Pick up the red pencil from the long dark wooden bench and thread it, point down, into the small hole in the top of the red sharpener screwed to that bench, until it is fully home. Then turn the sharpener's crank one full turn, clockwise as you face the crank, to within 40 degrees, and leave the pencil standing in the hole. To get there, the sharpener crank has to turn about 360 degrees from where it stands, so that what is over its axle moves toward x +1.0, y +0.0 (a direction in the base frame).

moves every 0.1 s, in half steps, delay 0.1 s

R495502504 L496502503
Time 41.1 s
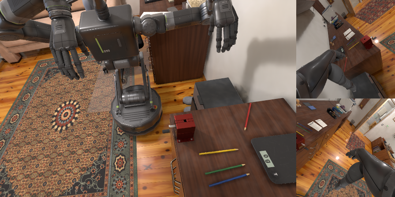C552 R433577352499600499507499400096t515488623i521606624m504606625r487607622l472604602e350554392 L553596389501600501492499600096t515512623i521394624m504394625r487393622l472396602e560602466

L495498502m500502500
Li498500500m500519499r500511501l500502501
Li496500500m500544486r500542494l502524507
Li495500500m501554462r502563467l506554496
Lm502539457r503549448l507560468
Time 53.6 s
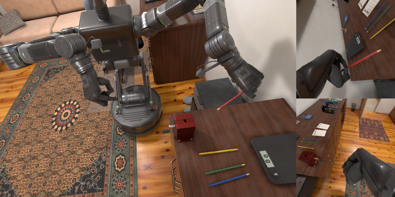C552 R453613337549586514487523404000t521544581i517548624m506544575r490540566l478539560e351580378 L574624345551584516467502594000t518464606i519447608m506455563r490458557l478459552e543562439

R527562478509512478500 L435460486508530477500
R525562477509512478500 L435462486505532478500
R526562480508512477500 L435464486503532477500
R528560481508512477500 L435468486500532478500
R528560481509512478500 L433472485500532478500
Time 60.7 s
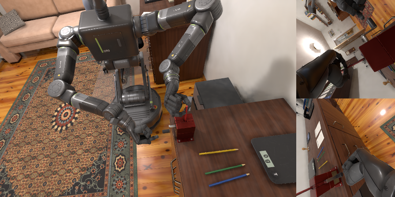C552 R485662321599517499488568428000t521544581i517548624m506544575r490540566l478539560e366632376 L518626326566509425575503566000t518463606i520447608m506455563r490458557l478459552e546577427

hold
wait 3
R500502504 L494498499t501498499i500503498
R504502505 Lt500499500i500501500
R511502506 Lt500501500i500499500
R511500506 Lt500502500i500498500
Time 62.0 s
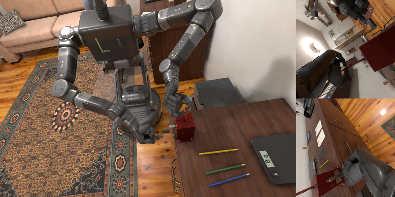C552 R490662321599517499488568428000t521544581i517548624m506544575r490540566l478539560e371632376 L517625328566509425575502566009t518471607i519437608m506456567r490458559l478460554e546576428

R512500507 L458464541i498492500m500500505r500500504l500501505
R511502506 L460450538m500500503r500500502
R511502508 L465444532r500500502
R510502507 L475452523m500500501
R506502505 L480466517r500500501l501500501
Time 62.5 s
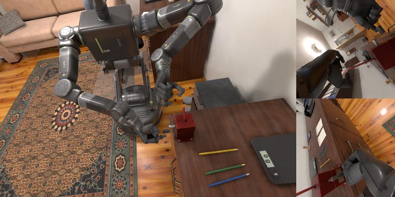C552 R494662322599517499488568428000t521544581i517548624m506544575r490540566l478539560e375632376 L509615337566509425575503566023t517479606i517427608m506457574r490459565l478461559e545569432

L485482510r500501501
hold
hold
hold
R494504515
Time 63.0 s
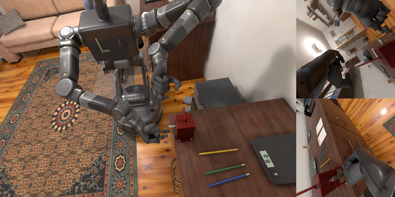C552 R495662321599517499488568428000t521544581i517548624m506544575r490540566l478539560e376632376 L507612338566509425575503566023t517479606i517427608m506457574r490460566l479461560e544568433

R495508527
R495510540
R494506546i500501500
R494498551
R495488552i500502501
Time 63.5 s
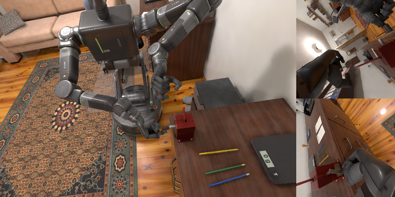C552 R494664329599517499488568428000t521544581i517549625m506544575r490540566l478539560e373635377 L507612338566509425575503566023t517479606i517427608m506457574r490460566l479461560e544568433

R496476546i499503501
R496468538500500500500i500496499
R496458529i501495498
R496454520i501494498
R496452507
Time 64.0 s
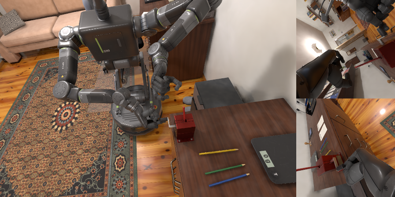C552 R494655338599517499487568428000t521544581i517547624m506544575r490540566l478539560e369635377 L507612338566509425575503566023t517479606i517427608m506457574r490460566l479461560e544568433

R497452496
R498456486
R500460475
R498468465e549460492
R499476459e552464496
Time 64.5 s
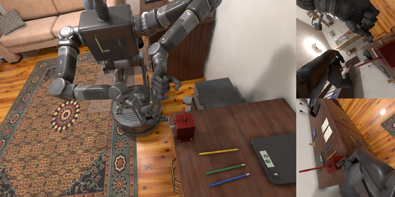C552 R494644334599517499488568428000t521544581i518545624m506544575r490540566l478539560e370629375 L507612338566509425575503566023t517479606i517427608m506457574r490460566l479461560e544568433

R498490456e557474498
R499500454
R498514456
R498524461i500501501e563488506
R498534470e561486505
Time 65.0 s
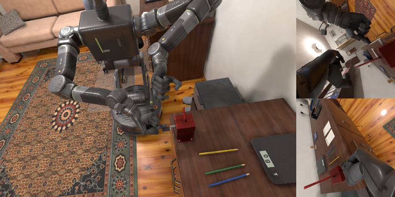C552 R495644321599517499488568428000t521544581i518545623m506544575r490540566l478539560e374623374 L507612338566509425575503566023t517479606i517427608m506457574r490460566l479461560e544568433

R495538475i499503501
R495546484i499505502
R497550496
R497552510i499503501
R494548520
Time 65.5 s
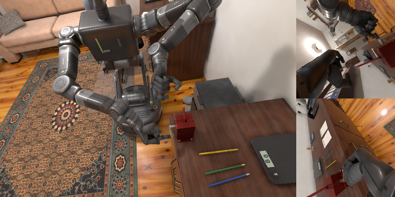C552 R495655317599517499488568428000t521544581i517548625m506544575r490540566l478539560e377626375 L507612338566509425575503566023t517479606i517427608m506457574r490460566l479461560e544568433

R493540526
R494532529
R493520526
R494514524
hold
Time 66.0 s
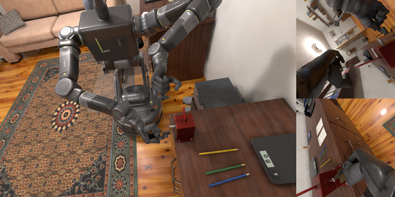C552 R495662322599517499487568427000t521544581i517550625m506544575r490540566l478539560e375632376 L507612338566509425575503566023t517479606i517427608m506457574r490460566l479461560e544568433

hold
Ri500499500
hold
Ri500498499
R487500504
R470498500
R449498494i500497499
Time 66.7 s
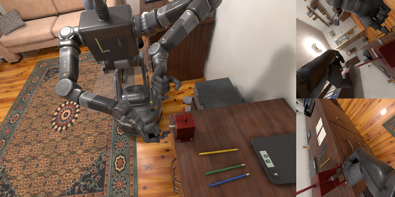C552 R494662322599517499488568427000t521544581i517549625m506544575r490540566l478539560e373632376 L507612338566509425575503566023t517479606i517427608m506457574r490460566l479461560e544568433

R434496492
R423498491
R421500495i500501500
R430502500e479488498
R445502501i500502501
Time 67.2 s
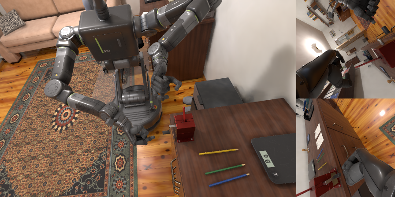C552 R479662320599517499487568427000t521544581i517546624m506544575r490540566l478539560e360631376 L507612338566509425575503566023t517479606i517427608m506457574r490460566l479461560e544568433

R465500502
R483502502
hold
hold
hold
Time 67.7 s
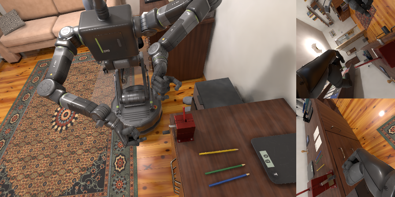C552 R471662319599517499488568428000t521544581i517548625m506544575r490540566l478539560e354630376 L507612338566509425575503566023t517479606i517427608m506457574r490460566l479461560e544568433

hold
hold
hold
hold
hold
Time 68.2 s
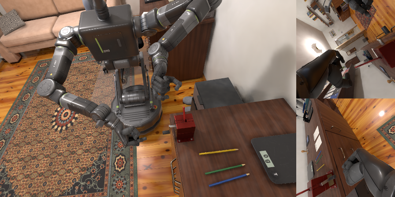C552 R471662319599517499488568428000t521544581i517548625m506544575r490540566l478539560e354630376 L507612338566509425575503566023t517479606i517427608m506457574r490460566l479461560e544568433

hold
hold
hold
hold
hold
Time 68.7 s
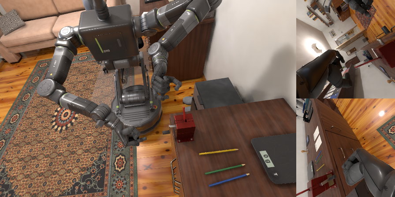C552 R471662319599517499488568428000t521544581i517548625m506544575r490540566l478539560e354630376 L507612338566509425575503566023t517479606i517427608m506457574r490460566l479461560e544568433

done
